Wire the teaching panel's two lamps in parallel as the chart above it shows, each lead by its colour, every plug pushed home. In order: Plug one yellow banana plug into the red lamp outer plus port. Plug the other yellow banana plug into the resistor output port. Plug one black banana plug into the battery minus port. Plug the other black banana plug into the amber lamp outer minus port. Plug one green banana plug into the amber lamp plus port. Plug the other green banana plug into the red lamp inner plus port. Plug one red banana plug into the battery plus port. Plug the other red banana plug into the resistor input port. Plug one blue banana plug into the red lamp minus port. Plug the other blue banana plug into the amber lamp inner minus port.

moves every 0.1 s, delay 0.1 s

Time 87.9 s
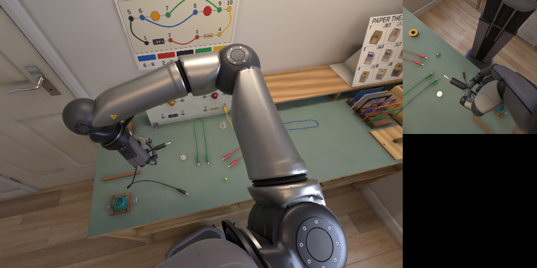C556 R465611313518576563537554424000t515533590i515548591m506537555r491535549e516553321 E472556

R498512523499475500500
R498520525497475499500
R497525527496475498500
R497527528496475498500
R497527528496475497500
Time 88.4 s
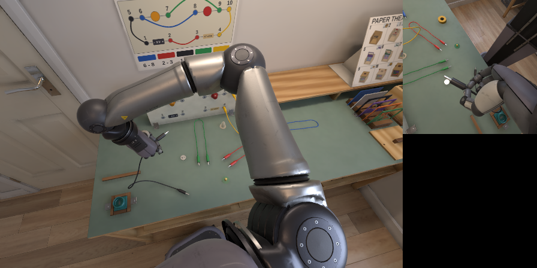C556 R464619324497578562561551439000t515533590i515548591m506537555r491535549e518556323 E472556

R497527528496475497500
R497527527496475497500
R497527528497475497500
R497527528497474497500
R497527528497474496500t500503499
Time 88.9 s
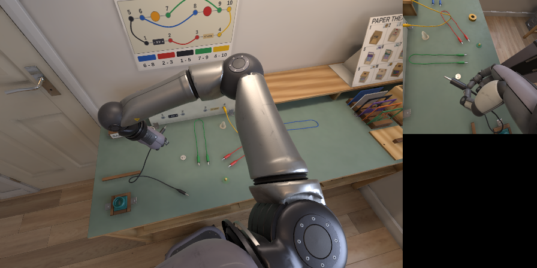C556 R462630335480582554581545462000t515533590i515548591m506537555r491535549e519561324 E472556

R497527528497475496500t501504498i501496498
R497528528497475495500m500500499r500500499
R497527528498475495500t501505498i501495498m500500498r500500498
R496528528498475495500t501506497r500501498
R496527528499475496500i501495497
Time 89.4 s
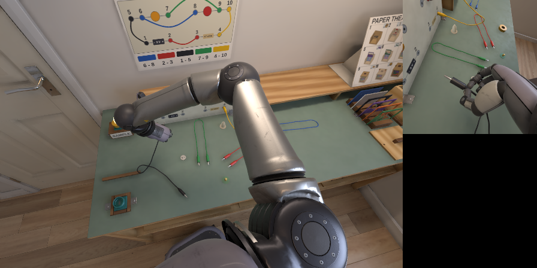C556 R460641346469586541592538490000t515533590i516547591m506538554r491536548e518567325 E472556

R496529529499478496500i501494497m500500499
R495530529500481496500
R495534529500486497500
R494535529500491498500
R494535527500495499500
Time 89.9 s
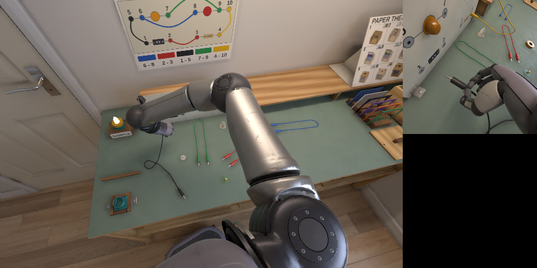C556 R458654358464588531593533512000t515533590i516547591m506537553r491536547e515574325 E472556

R494532524
R496525518
R497518512
R499510506
Rt500504498i500496498
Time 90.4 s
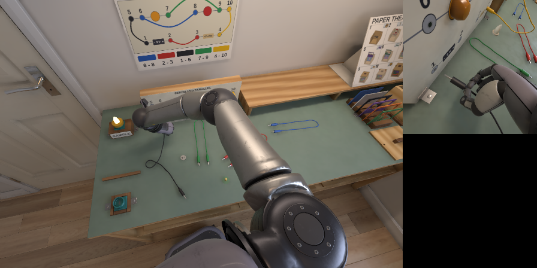C556 R457664365464588530593533514000t515533590i516547591m506537553r491536547e510582323 E472556

R500501501501500501500t500502499i500498499m500500501
Rm500500502r500499501
Rr500499502
Rm500500502
hold
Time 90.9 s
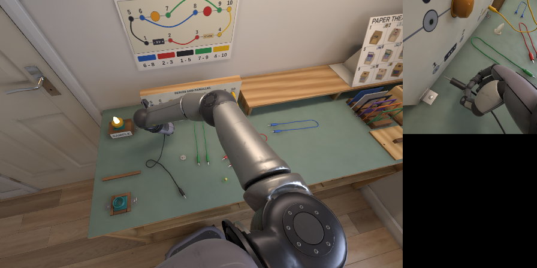C556 R457665366463588531593534515000t515533590i515548591m506537555r491535549e510583323 E472556

R499498502502500500500
R499498505505499501500
R498498507507499502500
R498498508507499502500
R498498509506500501500
R498499509
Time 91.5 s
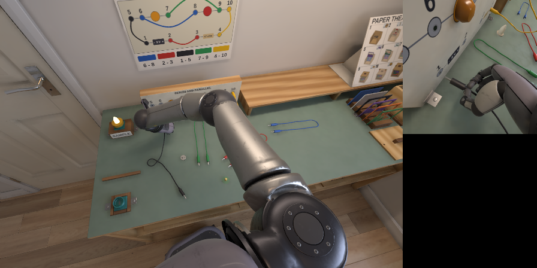C556 R456664369462585536592534518000t515533590i515548591m506537556r491535549e510582323 E472556

R498499508
R498499506
hold
hold
R500499501t501503499i501497499
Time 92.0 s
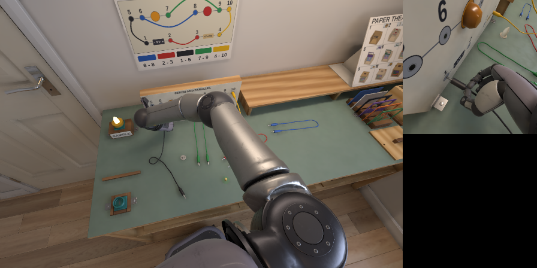C556 R456664371462584538592534518000t514533590i515548591m506537556r491535549e508583323 E472556

Rt501504498i501496498
Rt501505498m500500499r500500499
Rt501505497i501495497m500500498
Rt501506497i501494497r500501498
R500499504m500500498
R499499507
R498499509501500501500
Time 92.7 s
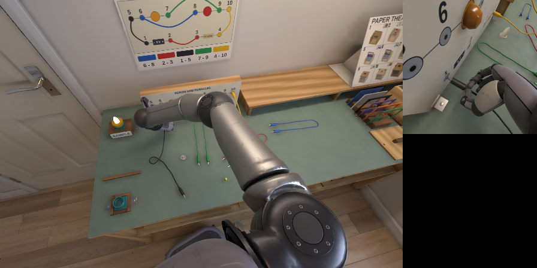C556 R456664372462584538592534518000t514533590i516548591m506537553r491536547e508583323 E472556

R497499511502499501500
R496499511
R496498513
hold
hold
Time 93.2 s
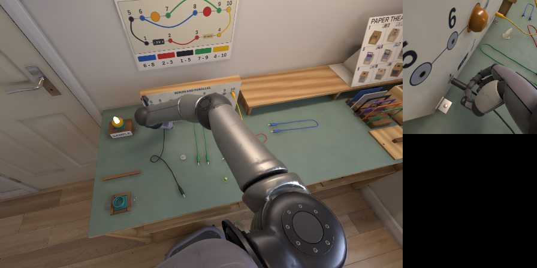C556 R455664376461583539592534519000t514534590i515548591m506537553r491536547e506585323 E472556

R499498504
R501498500
R502499497499500500500
R502499496
R502499496
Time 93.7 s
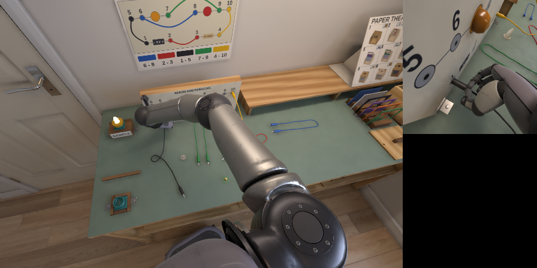C556 R455664374461583539592534519000t514534590i516548592m506537553r491536547e508584322 E472556

Rt502505497i501495497
Rt501503498i500497498
Rt500502499i500497499m500500501r500499501
Rt500503499m500500502
Rr500499502
R500499498t500503499i500498499m500500502
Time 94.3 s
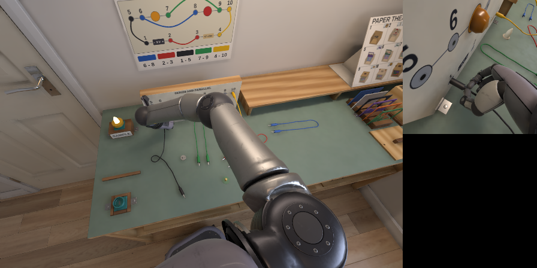C556 R456664374461584538592534519000t515533591i515547592m506537554r491535548e508584322 E472556

Rt500498500i500502500m500499503r500499502
Rt499490500i499509500m499500505r500499504
Rt499486501i498514500m499499506r500499505
Rt499487500m500500505r500500505
Ri499507500m500500503r500500503
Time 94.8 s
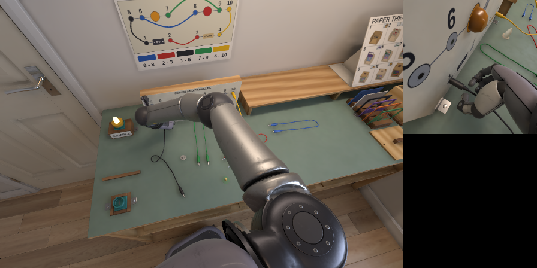C556 R456664373461584538592534519015t514520591i514560592m505536561r491534554e508584323 E472556

Rt500496499
hold
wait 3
R501497498
R502493496
R505486494500501499500
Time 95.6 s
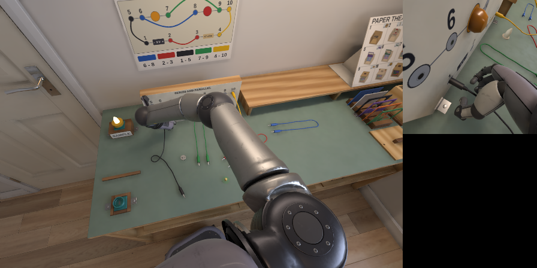C556 R456664373461584538592534519020t514517590i514562592m505537563r491534555e509583323 E472556

R507478491
R509470488499503499500
R510466485499505499500e517479506
R509466482497509499500
R508469480497514498500
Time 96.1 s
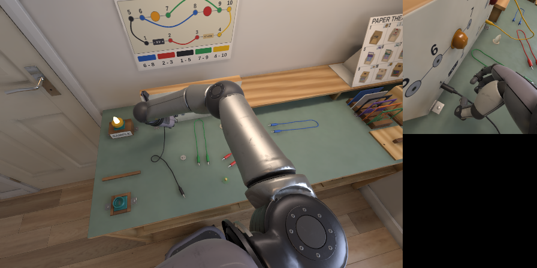C556 R459653369464585539593533514020t514517590i514562592m505537563r491534555e514575325 E472556

R506474478495518497500
R504479477495521497500
R503481477494523497500
R503482478494523497500
R503483478493524498500
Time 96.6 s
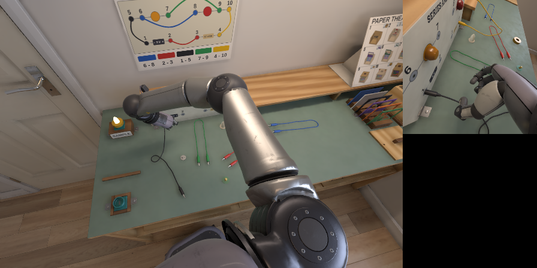C556 R462645361478588541594530485020t514517590i514562592m505537563r491534555e513572324 E472556

R503483478493523498500
R504483478493524499500
R504483478493524499500
R504483478493524500500
R504483478493524500500
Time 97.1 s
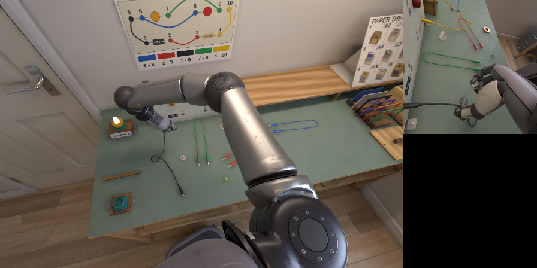C556 R464638352492592537584526453020t514517590i514562592m505537563r491534555e512570324 E472556

R504483478493524500500
R504483478493524501500
R504483478493524502500
R505484479494524502500
R505485479494524502500
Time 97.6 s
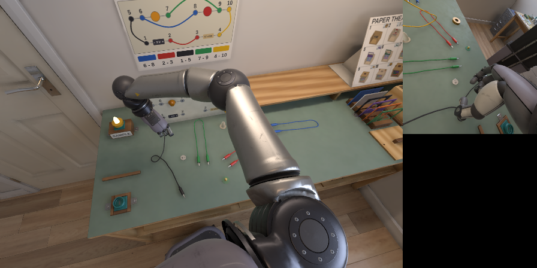C556 R466632344502595530563522426020t514517590i514562592m505537563r491534555e516569325 E472556

R505488479495524502500
R504493479496524501500
R503499480497524499500
R503506481497524497500
R503511482498525495500
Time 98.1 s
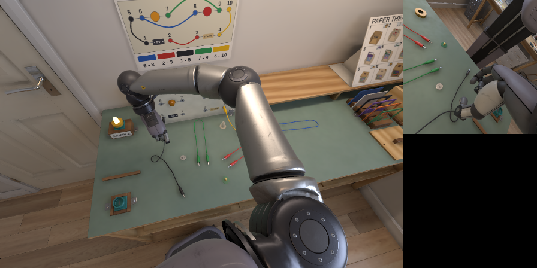C556 R468630336510597523535518408020t514517590i514562592m505537563r491534555e521569326 E472556

R503514482498525494500
R503516482498524494500
R503517482498524494500
R503517483498524494500
R503517483497524494500
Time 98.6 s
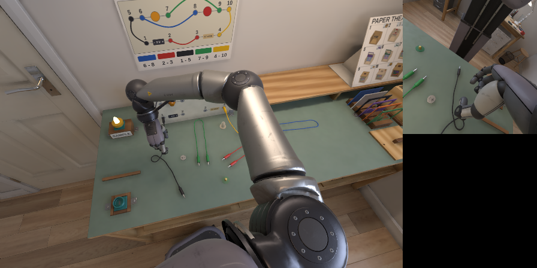C556 R470636329524596514504514401020t514517590i514562592m505537563r491534555e523572326 E472556

R503517483496524494500
R503517483496524495500
R503517483496524495500e513512501
R504517483496524495500e515513501
R504516483496524495500e515514501
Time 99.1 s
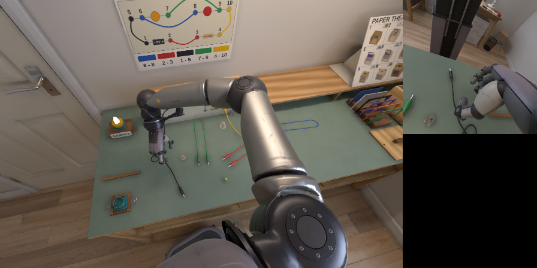C556 R472643322534594499472510404020t514517590i514562592m505537563r491534555e527576327 E472556

R504516484495524496500e518511500
R503516484495524496500e516510500
R504517484495524497500e517511500
R504517483494524497500
R505517483494524497500
